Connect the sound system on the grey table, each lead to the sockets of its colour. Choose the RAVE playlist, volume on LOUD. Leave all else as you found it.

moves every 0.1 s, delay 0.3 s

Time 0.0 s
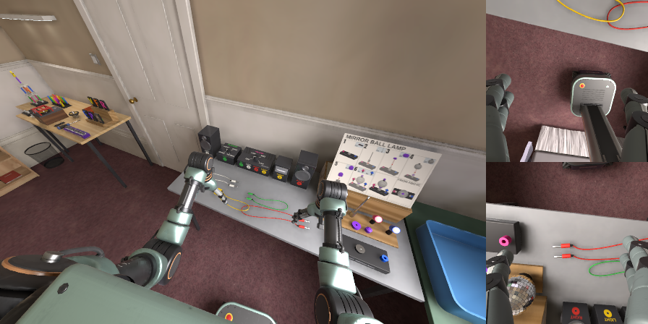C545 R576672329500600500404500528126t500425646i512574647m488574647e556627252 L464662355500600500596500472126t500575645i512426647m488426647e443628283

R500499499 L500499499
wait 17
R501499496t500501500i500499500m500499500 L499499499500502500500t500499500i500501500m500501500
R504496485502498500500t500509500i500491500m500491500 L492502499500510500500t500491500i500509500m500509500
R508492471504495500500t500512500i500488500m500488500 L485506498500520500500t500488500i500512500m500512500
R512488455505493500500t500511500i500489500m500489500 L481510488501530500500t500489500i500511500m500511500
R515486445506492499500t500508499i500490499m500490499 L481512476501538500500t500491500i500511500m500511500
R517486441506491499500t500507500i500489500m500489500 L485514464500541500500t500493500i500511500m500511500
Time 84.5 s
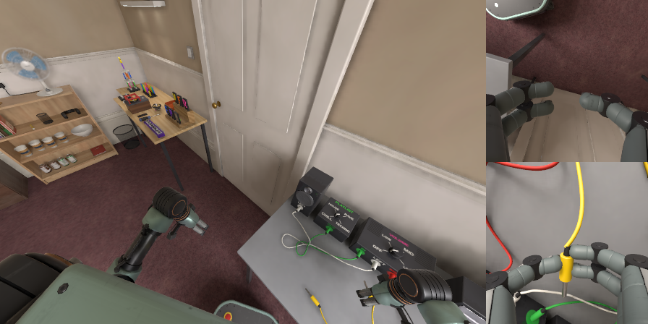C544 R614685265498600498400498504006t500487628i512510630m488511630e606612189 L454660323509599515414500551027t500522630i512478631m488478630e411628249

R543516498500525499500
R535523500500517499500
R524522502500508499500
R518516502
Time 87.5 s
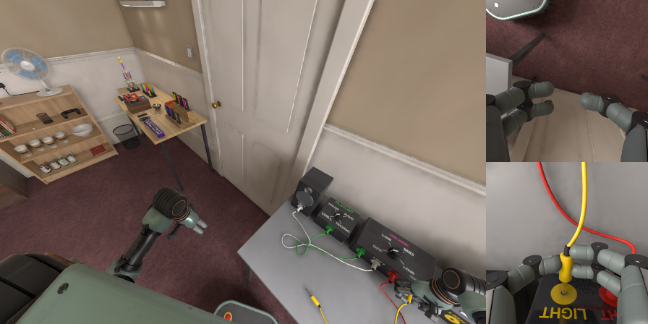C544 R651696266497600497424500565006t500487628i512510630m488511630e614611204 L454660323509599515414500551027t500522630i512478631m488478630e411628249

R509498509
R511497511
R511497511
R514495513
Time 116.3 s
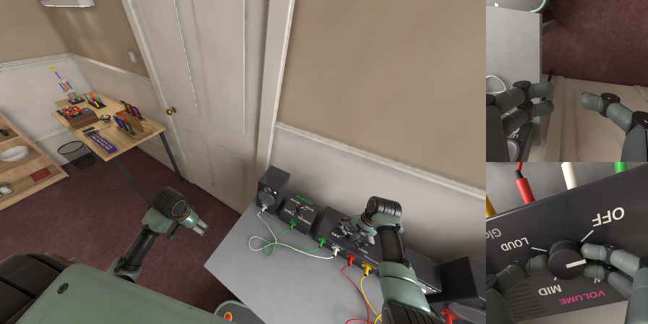C545 R619683318500600500436500577032t500474629i512523631m488523631e589624245 L454660322509599515414500551027t500522630i512478631m488478630e411628248

R500499498500557500500
R500499498500557499500
R500499498500557499500
R500499498501557500500
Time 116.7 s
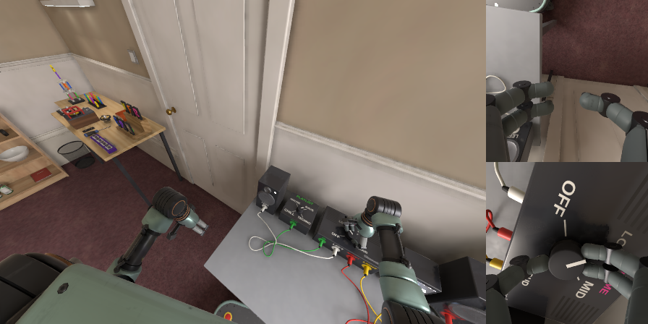C545 R619683318500600499521501598032t500474630i512523631m488523631e589623245 L454660322509599515414500551027t500522630i512478631m488478630e411628248

R500499498501557500500
R500499498500557500500
R499499498500557500500
R499499498500557499500
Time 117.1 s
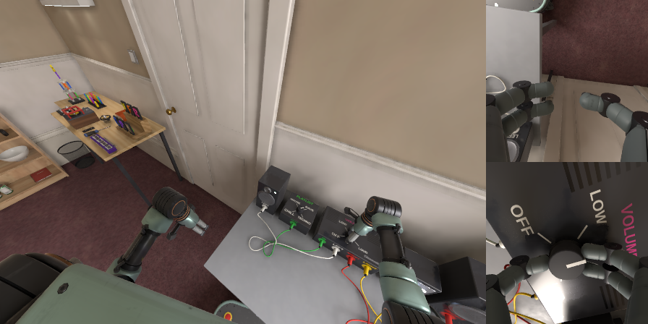C545 R619683318500600500585500553032t500474630i512523631m488523631e589624245 L454660322509599515414500551027t500522630i512478631m488478630e411628248

R499499498500557499500
R499499498500556500500
R499499498500555500500
R499499498500555500500
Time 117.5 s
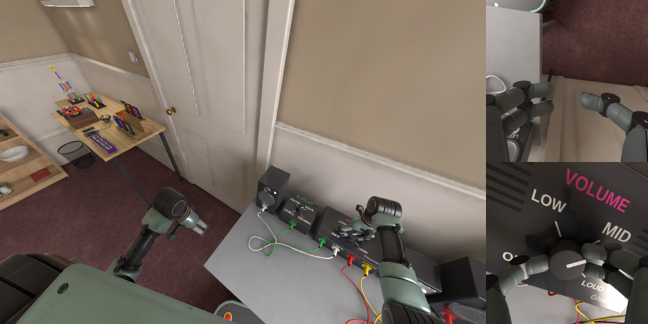C545 R619683318500600500596500474032t500474629i512523631m488523631e589624244 L454660322509599515414500551027t500522630i512478631m488478630e411628248

R499499499500550499500
R499499499500543499500
R499499499500529500500t500517492i500485492m500484492
R499499499500517500500t500513494i500488494m500487494
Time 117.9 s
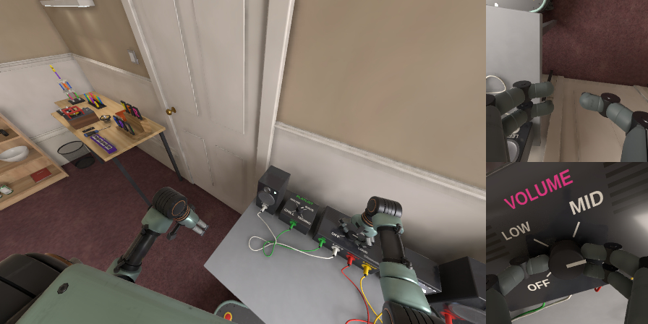C545 R619683318500600500558500418032t500474630i512523631m488523631e589623244 L454660322509599515414500551027t500522630i512478631m488478630e411628248

R499499499500508500500t500514494i500487494m500486494
Rt500513494i500488494m500487494
Rt500514494i500487494m500486494
Rt500515493i500486493m500485493
